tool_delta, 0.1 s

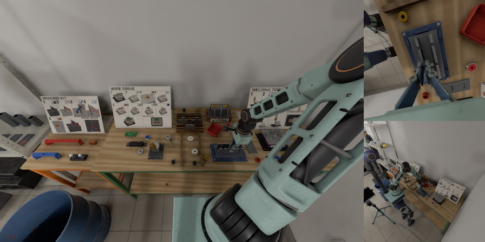R 296 655 376, 0 100 1, -1 -1 100, 6. Base. Camera 730, 0 74 67, 100 0 0

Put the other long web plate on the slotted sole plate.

R500500500500500500516 B500500500
